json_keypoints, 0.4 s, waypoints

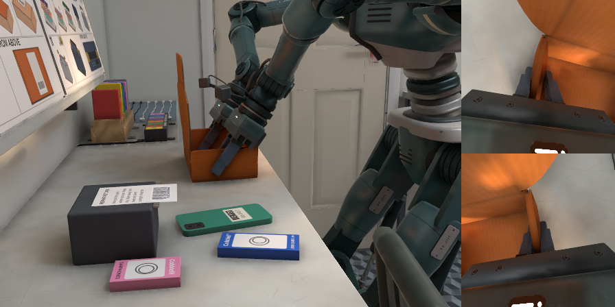R 486 -114 20, 59 0 -81, 1 -100 1, 9. L 483 88 29, 59 -1 -80, 1 -100 2, 24. Base. Camera 612 1005 302, -17 -95 -26, -98 18 -3
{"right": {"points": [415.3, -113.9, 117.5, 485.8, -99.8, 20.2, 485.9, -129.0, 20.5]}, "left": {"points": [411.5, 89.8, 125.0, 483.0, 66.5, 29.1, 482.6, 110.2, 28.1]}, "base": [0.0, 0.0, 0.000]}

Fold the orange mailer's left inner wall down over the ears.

{"right": {"points": [413.5, -114.0, 116.7, 484.4, -103.2, 20.0, 484.9, -123.2, 20.2]}, "left": {"points": [414.9, 92.3, 107.7, 486.6, 77.2, 11.0, 485.6, 112.3, 11.2]}, "base": [-0.1, 0.0, 0.000]}
